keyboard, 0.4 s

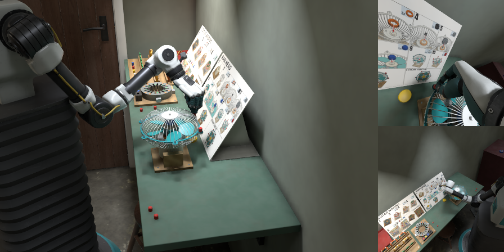R 15 677 1295, 1 100 0, 89 -1 -46, 0, tips 15 40 123, 17 51 125, 6 44 67, -10 41 60, -21 41 54. Base. Camera 848, 0 50 87, 100 1 0

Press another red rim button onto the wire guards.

> a1 r33 z8 thumb -1 -21 2 index -4 26 4 middle 0 -1 9 ring 0 -1 8 little 1 -1 4
